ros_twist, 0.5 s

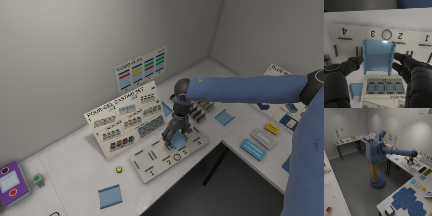R 689 -442 118, -1 1 -100, -12 99 1, 77, tips 0 -49 177, 15 50 178, -15 50 178. Base. Camera 268 -80 1001, 55 -34 -77, -47 -88 5

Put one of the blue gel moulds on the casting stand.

twist: {linear: {x: 0.043, y: -0.226, z: -0.031}, angular: {x: 0.01, y: -0.01, z: -0.02}}
gripper: {position: 0.062}
thumb: {thumb_x: 0.000, thumb_y: 0.000, thumb_z: 0.000}
index: {index_x: 0.000, index_y: 0.000, index_z: 0.000}
middle: {middle_x: 0.000, middle_y: 0.000, middle_z: 0.000}
cmd_vel: {linear: {x: 0.000, y: 0.000}, angular: {z: 0.000}}
